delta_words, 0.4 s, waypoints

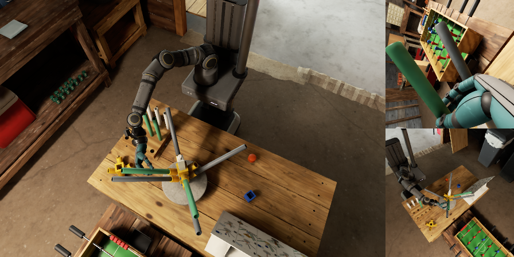R -199 908 340, 66 -14 -74, -44 73 -52, 15, tips 10 25 107, 20 52 106, 4 53 108. Base. Camera 1918, -3 87 50, 100 3 0

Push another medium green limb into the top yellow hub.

R right 2 down 1 tipaway 0 open 21t499486499i500507499m500509499 B500500500
